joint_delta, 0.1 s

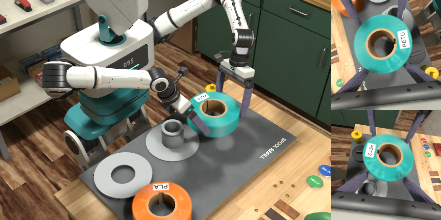R joints 137 23 -123 105 -49 43 -16, 458 22 140, 22 45 -87, 97 -22 13, 128. L joints -44 142 52 93 132 -72 116, 493 178 138, 8 -23 -97, -97 21 -13, 128. Torso joints 311. Base. Camera 1166 -808 1203, -53 51 -68, 71 70 -2

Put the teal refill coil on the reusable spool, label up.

R517592496579491507459500 L507502545588488533626500 T502 B500500500
